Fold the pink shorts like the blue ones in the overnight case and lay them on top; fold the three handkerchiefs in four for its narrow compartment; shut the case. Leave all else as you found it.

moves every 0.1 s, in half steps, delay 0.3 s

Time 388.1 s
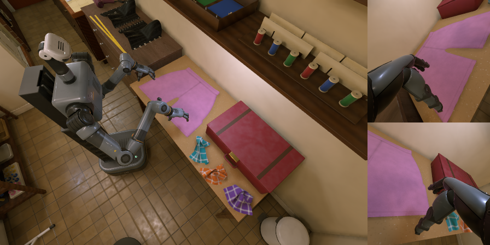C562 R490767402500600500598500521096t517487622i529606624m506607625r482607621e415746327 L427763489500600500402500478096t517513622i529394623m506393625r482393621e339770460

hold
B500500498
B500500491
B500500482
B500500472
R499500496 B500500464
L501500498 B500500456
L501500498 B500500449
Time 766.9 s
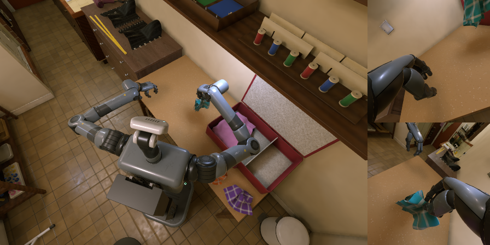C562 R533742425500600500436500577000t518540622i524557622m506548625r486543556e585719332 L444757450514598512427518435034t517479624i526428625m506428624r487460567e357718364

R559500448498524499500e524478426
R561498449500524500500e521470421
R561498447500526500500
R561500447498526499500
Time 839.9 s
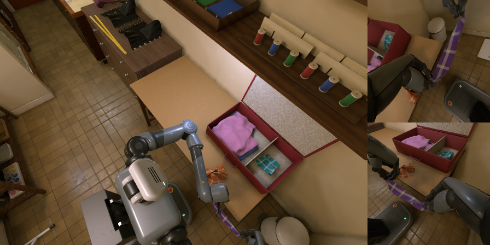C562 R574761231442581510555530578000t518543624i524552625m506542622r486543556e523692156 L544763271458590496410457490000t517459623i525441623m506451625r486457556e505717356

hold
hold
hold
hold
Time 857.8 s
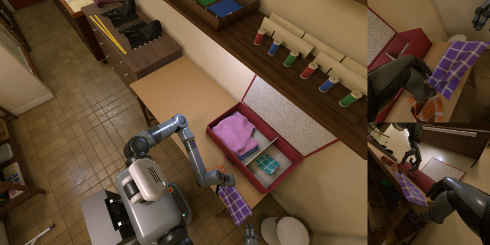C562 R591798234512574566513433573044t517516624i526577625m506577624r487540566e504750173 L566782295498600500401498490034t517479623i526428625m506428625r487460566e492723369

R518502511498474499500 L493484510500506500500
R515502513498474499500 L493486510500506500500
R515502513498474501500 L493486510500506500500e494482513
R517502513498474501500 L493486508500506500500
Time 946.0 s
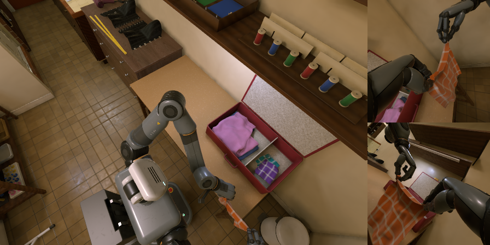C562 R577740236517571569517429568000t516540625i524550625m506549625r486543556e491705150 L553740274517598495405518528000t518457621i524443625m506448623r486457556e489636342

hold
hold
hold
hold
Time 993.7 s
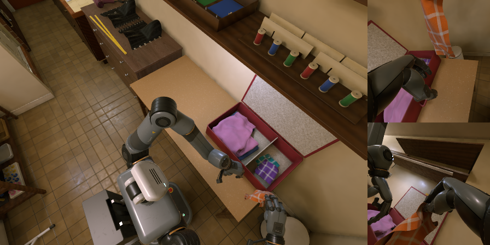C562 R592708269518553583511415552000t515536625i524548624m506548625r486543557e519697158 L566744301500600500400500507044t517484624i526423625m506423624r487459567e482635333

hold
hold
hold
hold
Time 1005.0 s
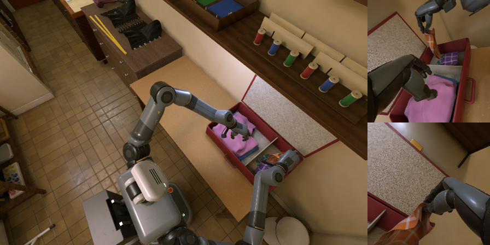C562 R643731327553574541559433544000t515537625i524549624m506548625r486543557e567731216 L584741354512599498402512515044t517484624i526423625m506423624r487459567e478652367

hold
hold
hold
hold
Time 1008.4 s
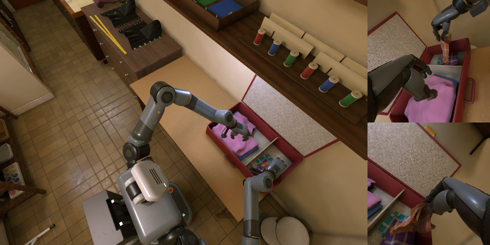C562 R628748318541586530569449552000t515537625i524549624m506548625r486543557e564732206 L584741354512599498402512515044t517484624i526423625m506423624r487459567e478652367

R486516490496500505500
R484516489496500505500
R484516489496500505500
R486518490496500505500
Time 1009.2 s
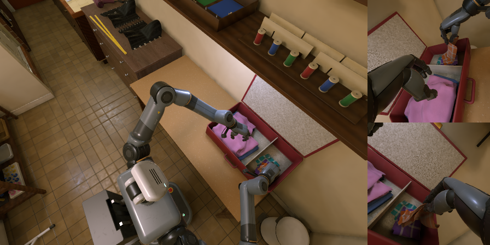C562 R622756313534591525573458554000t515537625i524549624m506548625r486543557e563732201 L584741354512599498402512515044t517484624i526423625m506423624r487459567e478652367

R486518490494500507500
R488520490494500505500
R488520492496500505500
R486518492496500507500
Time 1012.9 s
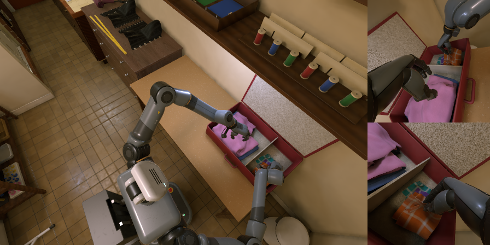C562 R634779317499600499573502568000t515538625i524550625m506549625r486543557e570726223 L584741354512599499402512515044t517484624i526423625m506423624r487459567e478652367

R519508512497498503500
R518510511
R516512511
R516512511
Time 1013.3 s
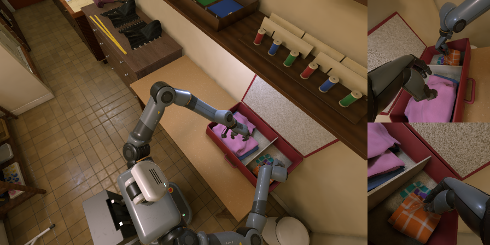C562 R638781319496600496572506569000t515538625i524550625m506549625r486543557e570725232 L584741354512599499402512515044t517484624i526423625m506423624r487459567e478652367

R518514511
R517514513
R515514513
R507514506497502503500
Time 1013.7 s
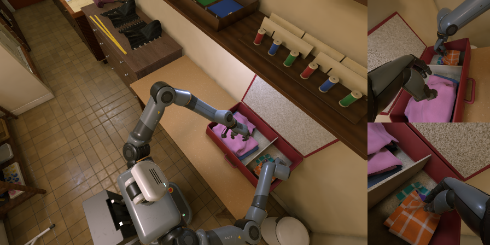C562 R642784322495600495571507570000t515538625i524550625m506549625r486543557e569725239 L584741354512599499402512515044t517484624i526423625m506423624r487459567e478652367

R497514497492500506500
R493514494491500508500
R493512496494500507500
R497506497495500503500
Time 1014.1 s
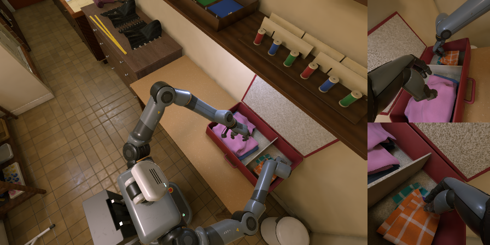C562 R645787324494600495572508569000t515538625i524550625m506549625r486543557e567724247 L584741354512599499402512515044t517484624i526423625m506423624r487459567e478652367

hold
R498500499
hold
hold
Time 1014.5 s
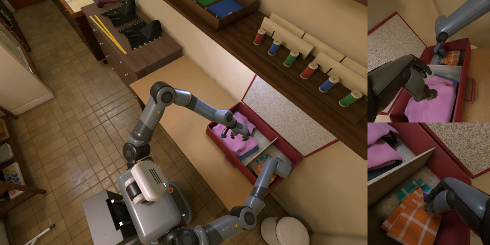C562 R643790323489599489571515569000t515538625i524550625m506549625r486543557e566724251 L584741354512599498402512515044t517484624i526423625m506423624r487459567e478652367

R499500498499500502500
R495502496499500504500
R493500496
R493500494498500501500
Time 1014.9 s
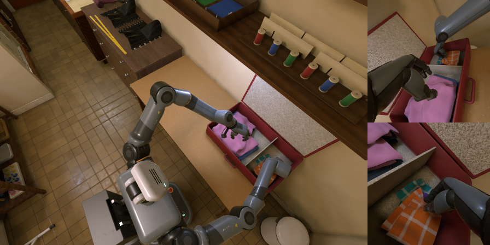C562 R643790323489599489571515569000t515538625i524550625m506549625r486543557e566724251 L584741354512599498402512515044t517484624i526423625m506423624r487459567e478652367

R495502496497500503500
R494502498
hold
R499500498
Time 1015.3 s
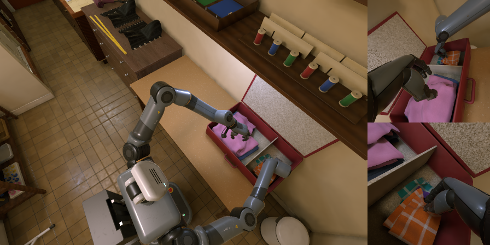C562 R642790322487598488571517569000t515538625i524550625m506549625r486543557e567724250 L584741354512599498402512515044t517484624i526423625m506423624r487459567e478652367

hold
hold
hold
R501498502i499490496
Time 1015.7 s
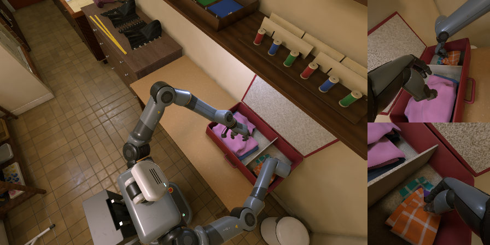C562 R641790321486598487570519568000t515538625i524550625m506549625r486543557e567724250 L584741354512599498402512515044t517484624i526423625m506423624r487459567e478652367

R501496504501500498500t503513495i500497498m500498497r500499502
R501496504503502497500t502498498i501509500m500510499r500497506
R504496501503502497500t502488499i502517501m500519501r500499507
R504496501503500497500t501485500i502518500m500519501r500499506
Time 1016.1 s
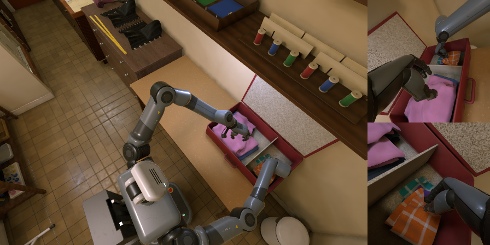C562 R641790321486598487570519568000t515538625i524550625m506549625r486543557e566724250 L584741354512599498402512515044t517484624i526423625m506423624r487459567e478652367

R504496501503500497500m500511500r500499505
R503498503503500497500t500495500i500505499r500499503
R503498503504500495500i500501500
R501500502503500497500
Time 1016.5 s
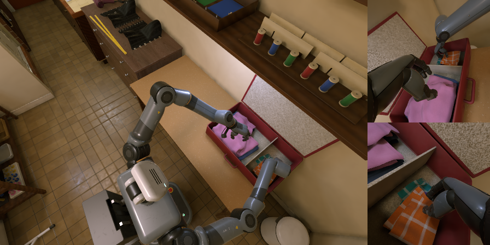C562 R642789322489599489571516568019t517529624i525565625m506566625r487541564e567724249 L584741354512599498402512515044t517484624i526423625m506423624r487459567e478652367

R502500501503500497500
Re504496493
hold
hold
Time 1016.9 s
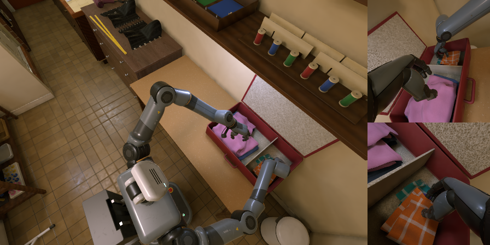C562 R643789323491599491572512569028t517524624i526570625m506569624r487540566e567725247 L584741354512599498402512515044t517484624i526423625m506423624r487459567e478652367

hold
R507496504506500495500
R514494510512502489500
R517492513514502487500
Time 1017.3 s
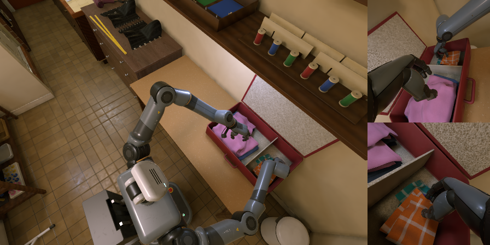C562 R643789323492599492572511569029t517524624i526569625m506569624r487540566e568725246 L584741354512599498402512515044t517484624i526423625m506423624r487459567e478652367

R514490515512502487500
R511486512510502488500
R505482510509502492500
R506478508508502494500
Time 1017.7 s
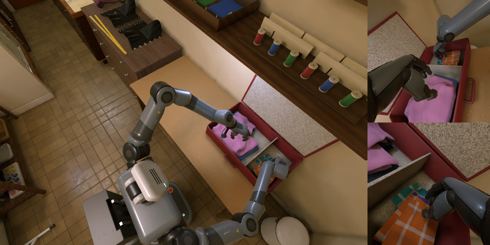C562 R646788325499600499573502569029t517524624i526569625m506569624r487540566e568726245 L584741354512599498402512515044t517484624i526423625m506423624r487459567e478652367

R504476507506502493500
R499478504
R494478498501502498500
R493478494
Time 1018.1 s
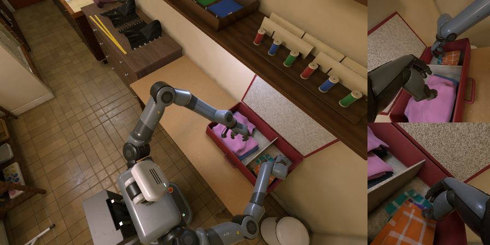C562 R648784328506600506574492567029t517524624i526569625m506569624r487540566e568726242 L584741354512599498402512515044t517484624i526423625m506423624r487459567e478652367

R492480493
R491480495
R493480496
R493480496500502500500
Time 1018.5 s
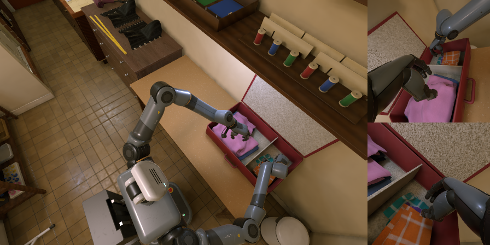C562 R647779328508599507574490566029t517524624i526569625m506569624r487540566e569726239 L584741354512599498402512515044t517484624i526423625m506423624r487459567e478652367

R492480493
R491480495
R493480496
R495488496
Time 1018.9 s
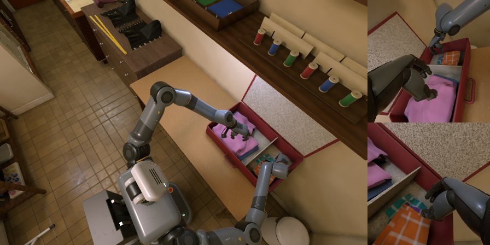C562 R646775327508599507575489566029t517524624i526569625m506569624r487540566e570725235 L584741354512599498402512515044t517484624i526423625m506423624r487459567e478652367

hold
R499500502
hold
hold
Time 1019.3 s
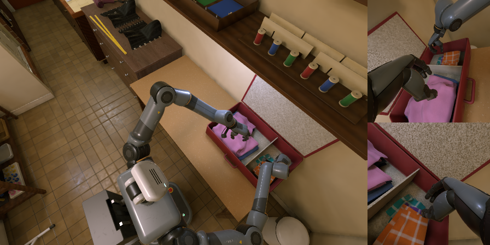C562 R644771326508599507575489565029t517524624i526569625m506569624r487540566e570724233 L584741354512599498402512515044t517484624i526423625m506423624r487459567e478652367

R500492500e502486499 L500492500e500492500
R500476500e502470499 L500476500e500478500
R498460499e501462498 L498462499e500462500
R499450498e501456498 L498450499e499454498
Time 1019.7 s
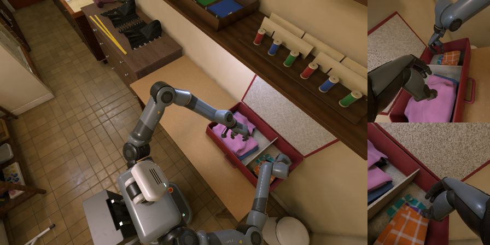C562 R644771326508599507575490565029t517524624i526569625m506569624r487540566e570724233 L584741354512599498402512515044t517484624i526423625m506423624r487459567e478652367

R501448498e501454498 L498448499e499454498
R500454500e500456500 L500454500e498458499
R500460500e500460500 L500460500e500460500
R500460500e500460500 L500460500e500460500
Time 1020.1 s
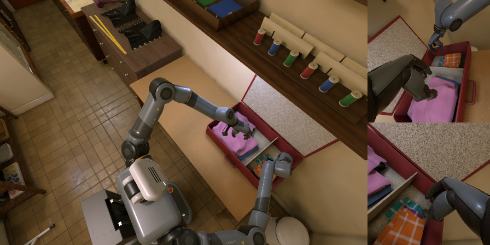C562 R644763326508599507575490565029t517524624i526569625m506569624r487540566e571716233 L584733354512599498402512515044t517484624i526423625m506423624r487459567e477645367

R500460500e500460500 L500460500e500460500
R500460500e500460500 L500460500e500462500
R500462500e500462500 L500462500e500462500
R500468500e500464500 L500468500e502464501
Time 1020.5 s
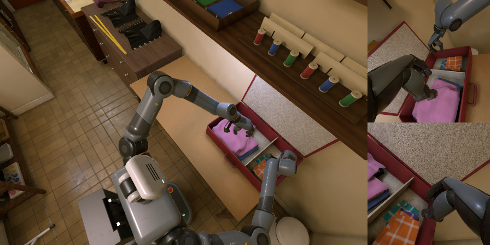C562 R644754326508599507575490565029t517524624i526569625m506569624r487540566e571707232 L584723354512599498402512515044t517484624i526423625m506423624r487459567e477635367

R500482500e498474501 L500482500e503476503
hold
L500502500
hold
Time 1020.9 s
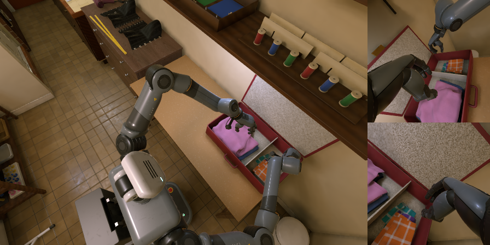C562 R644745326508599507575490565029t517524624i526569625m506569624r487540566e571698233 L584715354512599498402512515044t517484624i526423625m506423624r487459567e477627367

hold
hold
R498498499
hold
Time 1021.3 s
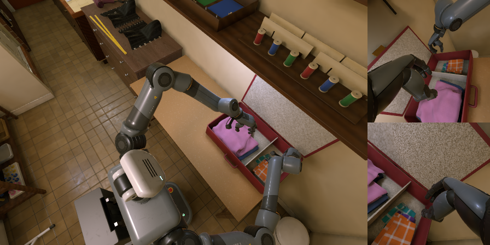C562 R644745326508599507575490565029t517524624i526569625m506569624r487540566e570697233 L584715354512599498402512515044t517484624i526423625m506423624r487459567e478626367

hold
R491480508506500495500t500504500i500496500m500496500 L467504507501498498500t500505500i501494500m500494500
R485460516509502490500t501509498i500496499m500497499r500500499 L434510512499498496500t500511500i501488500m500488500
R479452521510502486500t500502500i500498500m500499500r500500501 L419510512498498493500t500516500i501484500m500484500
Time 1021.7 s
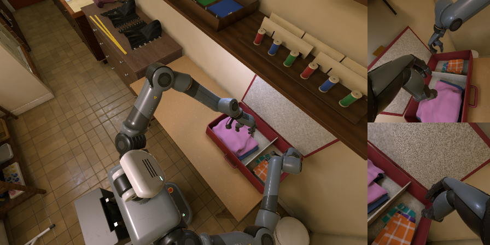C562 R644745326508599507575490565029t517524624i526569625m506569624r487540566e570697233 L584715354512599498402512515044t517484624i526423625m506423624r487459567e478626367

R476452524510500486500t500504499i500497499m500498499r500501500 L419510514498498493500t500518500i502484500m500483500
R479454521512500487500t501513496i499493498m500493498r500500498 L423512513499498496500t500517499i501487500m500483500e424526538
R484456518512502487500t500499500i500501500m500501500r500499500 L428514512499498498500t500513498i501490499m500487500e415528534
R484458518512502489500t501506499i500497500m500498500r500500499 L426514512499498496500m500492500e408540531
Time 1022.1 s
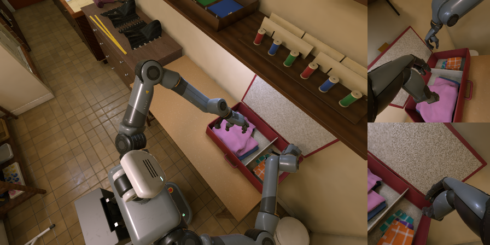C562 R641737330516598513574480564020t517529623i525566624m506567624r487540567e571697230 L570717357516599498402516514071t517497624i528409625m506409624r487459567e466627375

R482456520510500488500t499492503i500503502m500502502r500500501 L426512512i500495499e405546526
R479452521510500486500t500501500i500499500m500498500r500501500 L423512513499498496500e401550517
R479454521512500487500t499494502i500502501m500501501r500500501 L423512513500498494500e398556508
R481456522512502487500 L426510512500498494500e393562496
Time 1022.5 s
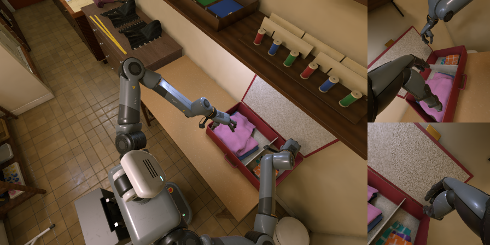C562 R638727335525595521572467561012t518535622i525563624m506564623r487540566e570698228 L554719360520598498403520512096t517512622i529397624m506393625r487459567e446635383

R483456522510502488500t500496501 L428514510499498496500e394566486
R481454528510502488500t500498500 L427522514500500494500e398566472
R479450538510502486500 L425528520498500493500
R477450543510504486500e497498532 L425530522498500491500e440482457
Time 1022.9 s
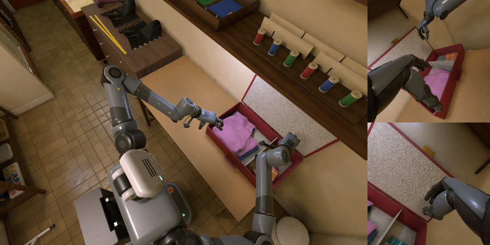C562 R633717340534589529569455557018t517530624i525565625m506564624r487540566e570699228 L537722364524597498403524510096t517513622i529394623m506393625r487459567e423648385

R477452543510504486500e500506535 L424530524498498491500e445484453
R479454542510504488500e500506535 L413536520498500491500e406572431
R482448541510504488500e498496537 L397538516498504493500e397572416
R478450539510502486500e496494536 L373568515498504499500e401562404
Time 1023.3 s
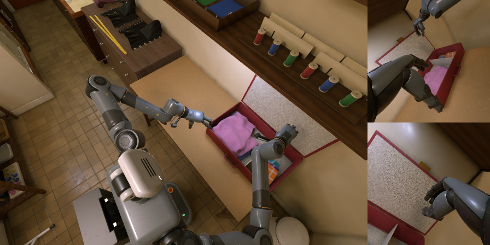C562 R629706348544583534565445552020t517528624i525565625m506565625r487540566e569698233 L524727368531595497405531508096t517513622i529394623m506393625r487459567e405656379

R474450538510502486500e494494536 L368578518496500501500e418536403
R472448540510504486500e493492540 L409542519496498493500e456496435
R480454540510504488500e492490541 L431530524498498491500
R494472529507502492500e494494527 L460522517
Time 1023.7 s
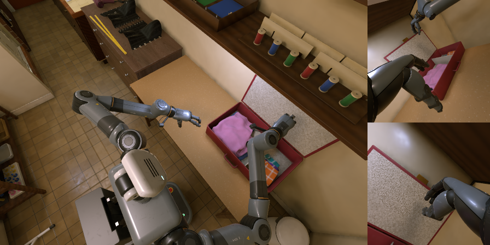C562 R625695358552576539560435546020t517528624i525565625m506565625r487540566e569698241 L506734374537593498408537507096t517513622i529394623m506393625r487459567e388664364

Re499496510 L487510509
L498502501500500500500
R499500498
hold
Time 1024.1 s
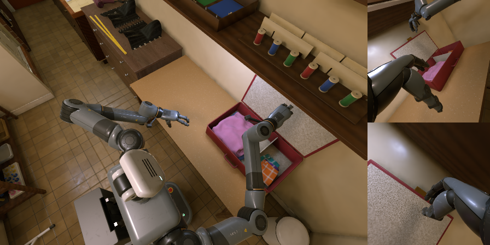C562 R621686365558569542556428541020t517528624i525565625m506565625r487540566e567697249 L494740378542591497410542506096t517513622i529394623m506393625r487459567e381663352

hold
hold
L502500501
R500500500 L504498501
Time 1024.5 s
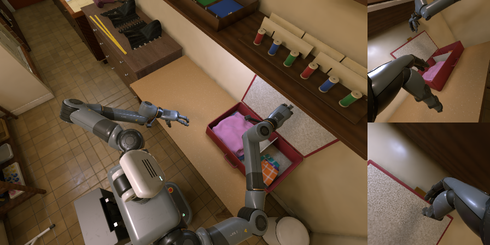C562 R621686365559569542556428541020t517528624i525565625m506565625r487540566e567696249 L493739377542591497410542507096t517513622i529394623m506393625r487459567e381663352

R500500500 L504498501
hold
hold
B501500500
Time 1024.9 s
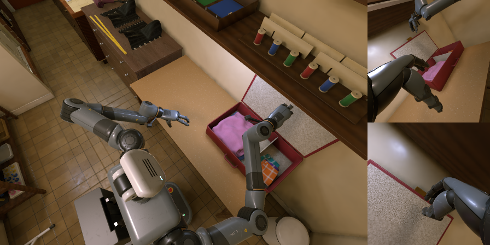C562 R621686365558569542556428541020t517528624i525565625m506565625r487540566e567697249 L494739378542591497410542507096t517513622i529394623m506393625r487459567e381663353

B510500500
B525500500
B537500501
B540500501
B534500501
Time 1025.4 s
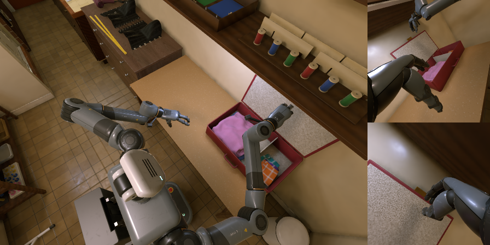C562 R622686365559569542556428540020t517528624i525565625m506565625r487540566e569697250 L495739378543590497410543507096t517513622i529394623m506393625r487459567e383663354

B518500501
hold
hold
L482494489
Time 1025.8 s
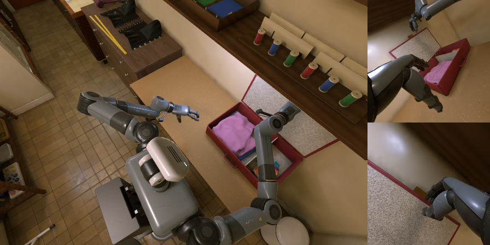C562 R639688375558570542557429541020t517528624i525565625m506565625r487540566e582697258 L511740388542591497409542507096t517513622i529394623m506393625r487459567e397663362

hold
hold
hold
hold
